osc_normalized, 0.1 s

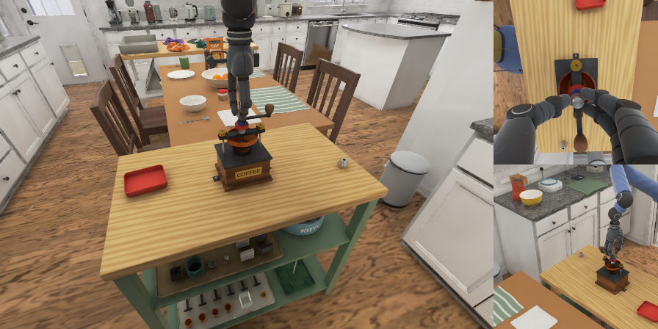R 758 -17 240, 0 0 -100, 98 18 -1, 18, tips 0 -20 174, 15 18 176, -15 23 178. Base. Head -3 38. Camera 142 -7 525, 79 -3 -62, -4 -100 0

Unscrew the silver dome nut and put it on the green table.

[0.002, 0.000, -0.002, -0.002, -0.003, -0.003, 0.78, 0.000, 0.000, 0.000, 0.000, 0.000, 0.000, 0.000, 0.000, 0.000, 0.000, 0.000, 0.000, 0.000, 0.000]
